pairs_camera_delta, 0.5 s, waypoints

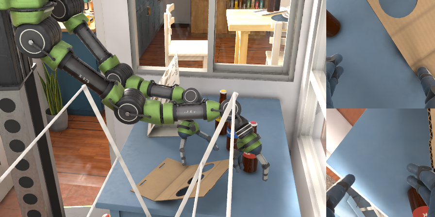R 310 223 1333, 16 91 39, -66 -20 73, 88, tips 0 -53 146, 12 51 147, -12 52 147. L 150 189 1554, 41 91 -5, -91 40 -13, 126, tips 0 73 146, 12 -71 146, -12 -71 146. Camera 1730, -3 -89 -46

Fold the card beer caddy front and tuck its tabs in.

R: position x=-75 y=-74 z=+3 rotation rx=+5.3 ry=-4.1 rz=+7.3 grip=+1 index index_x=+0 index_y=+1 index_z=+0 middle middle_x=+0 middle_y=+0 middle_z=+0 | L: position x=+0 y=+10 z=+6 rotation rx=+1.4 ry=+0.8 rz=-2.2 grip=-15 thumb thumb_x=+0 thumb_y=-5 thumb_z=+2 index index_x=+0 index_y=+0 index_z=+0 middle middle_x=+0 middle_y=+0 middle_z=+0
